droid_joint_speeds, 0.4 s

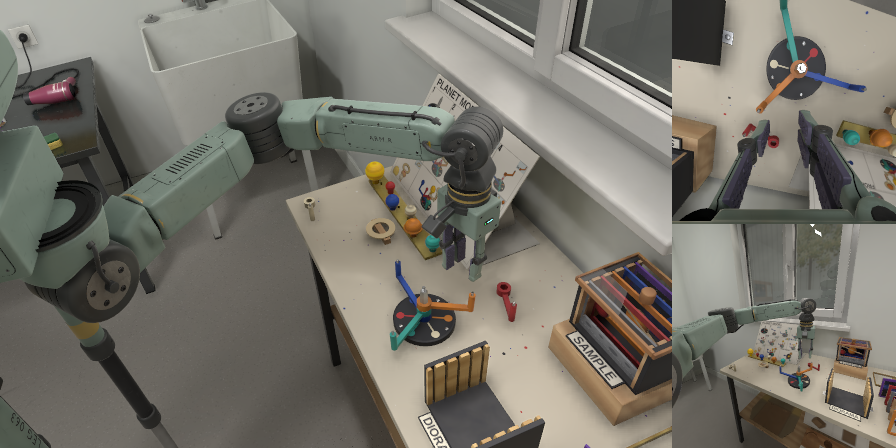R joints -48 93 83 89 -93 -97 -67, 782 26 117, 0 0 -100, -42 91 0, 36. Torso joints 528. Base. Camera 523 -578 801, 7 75 -66, 98 -19 -11

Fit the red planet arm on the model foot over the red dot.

[0.25, 0.01, 0.08, -0.53, 0.04, 0.06, -0.93, 0.70, 0.002, 0.000, 0.000, 0.000]
